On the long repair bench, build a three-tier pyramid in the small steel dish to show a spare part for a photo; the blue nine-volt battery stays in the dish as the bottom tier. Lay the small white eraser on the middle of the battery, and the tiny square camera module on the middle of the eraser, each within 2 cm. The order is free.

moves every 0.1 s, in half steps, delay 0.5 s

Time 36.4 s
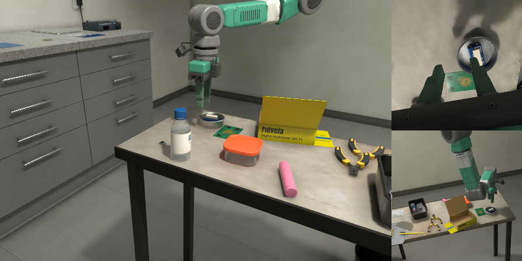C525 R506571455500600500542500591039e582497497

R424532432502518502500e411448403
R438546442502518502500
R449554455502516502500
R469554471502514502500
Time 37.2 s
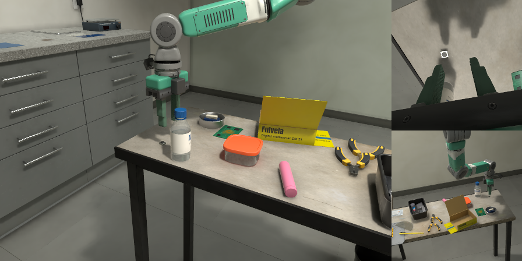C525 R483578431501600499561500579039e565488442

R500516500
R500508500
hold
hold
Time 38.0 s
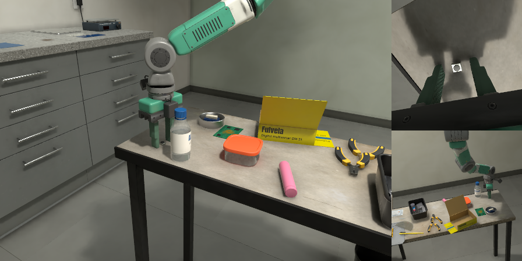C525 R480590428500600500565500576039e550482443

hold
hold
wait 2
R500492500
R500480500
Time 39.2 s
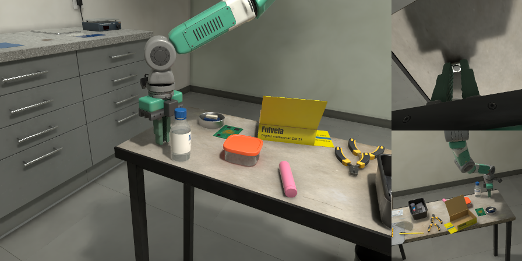C525 R480588428500600500565500576013e552483442

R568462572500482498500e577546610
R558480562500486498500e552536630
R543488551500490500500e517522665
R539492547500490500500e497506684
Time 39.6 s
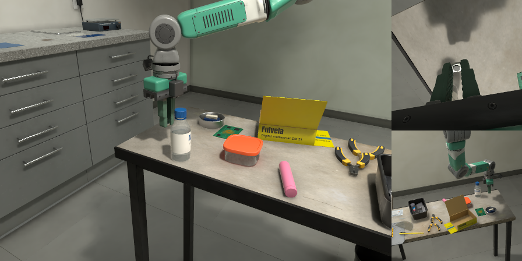C525 R484576432499600500561500579014e566489442

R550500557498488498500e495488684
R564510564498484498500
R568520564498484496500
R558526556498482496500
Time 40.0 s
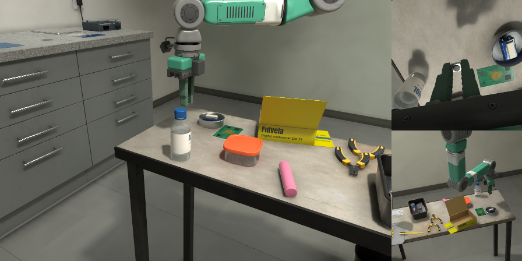C525 R497567444500600500552500586014e581498462

R539526537498486498500
R521524523500488500500
R510516508
hold
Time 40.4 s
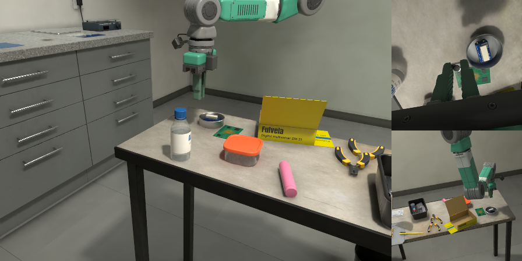C525 R506566455499600501544500590013e582497497

hold
hold
R500512502500498500500
R500524502500496500500
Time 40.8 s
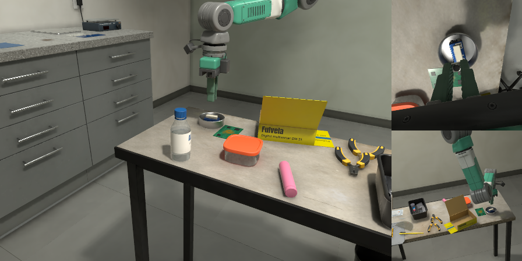C525 R515571463500600500535500594013e585493510

R500534502500496500500
R500538502500496500500
R500536502
R500528500
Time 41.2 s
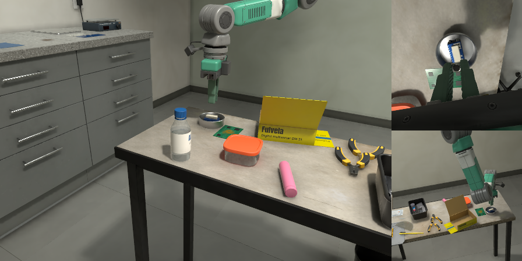C525 R515572463500600500533500594013e585493510

R500518498
R500512500500500500517
R500506500
hold
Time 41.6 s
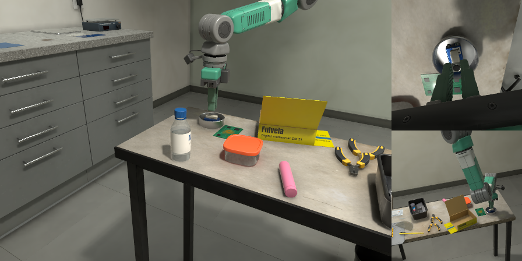C525 R515579464500600500531500595013e584493509

hold
hold
hold
R500486500
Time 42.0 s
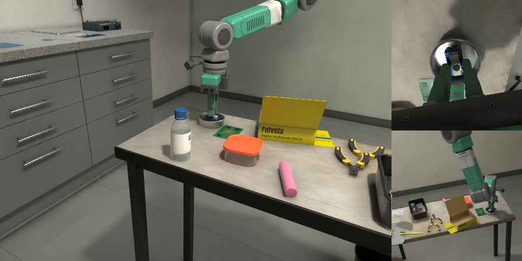C525 R515583464500600500531500595028e584494507

R500470500500500500530
R500448500
R500430500
R498416500
R500412502
R500422500
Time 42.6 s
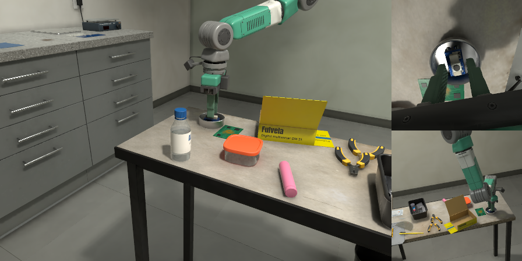C525 R515583464500600500531500595030e584494508

R500440500
R500466498
R500486500
hold
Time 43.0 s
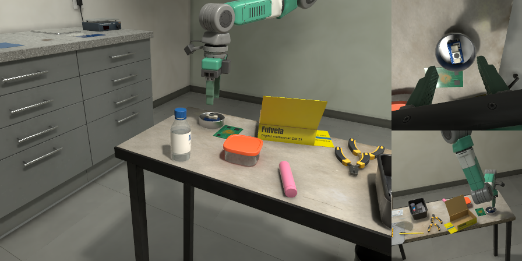C525 R515569464500600500531500595060e585492512

hold
hold
hold
hold
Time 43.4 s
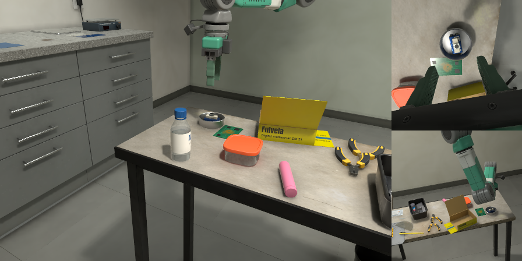C525 R515557464500600500531500595060e585491514

hold
hold
hold
hold
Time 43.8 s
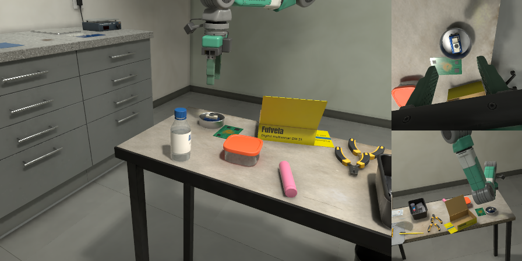C525 R515557464500600500531500595060e585491514

hold
hold
hold
hold
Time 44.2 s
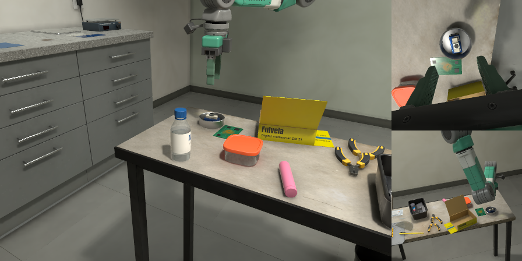C525 R515557464500600500531500595060e585491514

hold
hold
hold
hold
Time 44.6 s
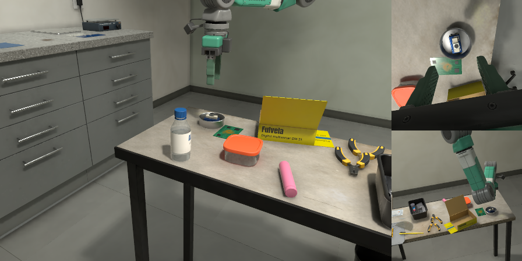C525 R515557464500600500531500595060e585491514

done
